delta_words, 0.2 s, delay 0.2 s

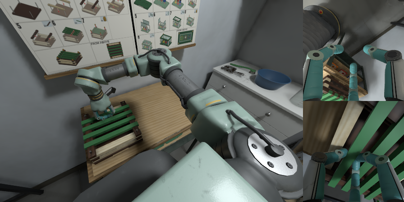R -242 478 358, -2 100 7, 47 7 -88, 15, tips 0 -22 146, 6 10 141, -6 10 141. L -486 419 -80, 0 100 0, -95 0 -30, 49, tips 0 33 147, 28 -17 146, -28 -16 147. Base. Head -34 46. Camera 715, 0 72 70, 100 0 0

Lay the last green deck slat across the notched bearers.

R right 1 down 3 away 1 tipaway 0 close 15t500505498i497497498m503497498 L right 0 tipaway 0 close 1t500501500i500500501m500500500 B500500500 E500500
